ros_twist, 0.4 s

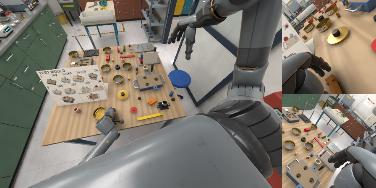R 398 -312 1358, 0 0 -100, 100 0 0, 96, tips 17 -13 122, 29 106 123, 6 107 125, -18 107 121. L 401 81 888, 0 0 -100, -100 10 0, 87, tips 17 5 124, 28 -98 125, 6 -98 125, -13 -40 66. Base. Head -22 58. Camera 114 -25 1591, 49 -19 -85, -37 -93 0

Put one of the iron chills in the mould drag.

right_twist: {linear: {x: 0.000, y: 0.000, z: 0.000}, angular: {x: 0.00, y: 0.00, z: 0.00}}
right_gripper: {position: 0.096}
right_thumb: {thumb_x: 0.000, thumb_y: 0.000, thumb_z: 0.000}
right_index: {index_x: 0.000, index_y: 0.000, index_z: 0.000}
right_middle: {middle_x: 0.000, middle_y: 0.000, middle_z: 0.000}
right_ring: {ring_x: 0.000, ring_y: 0.000, ring_z: 0.000}
left_twist: {linear: {x: 0.000, y: 0.001, z: -0.033}, angular: {x: 0.00, y: 0.00, z: 0.00}}
left_gripper: {position: 0.087}
left_thumb: {thumb_x: 0.000, thumb_y: 0.000, thumb_z: 0.000}
left_index: {index_x: 0.000, index_y: 0.000, index_z: 0.000}
left_middle: {middle_x: 0.000, middle_y: 0.000, middle_z: 0.000}
left_ring: {ring_x: 0.000, ring_y: 0.000, ring_z: 0.000}
cmd_vel: {linear: {x: 0.000, y: 0.000}, angular: {z: 0.000}}
head: {pan: 0.00, tilt: 0.00}
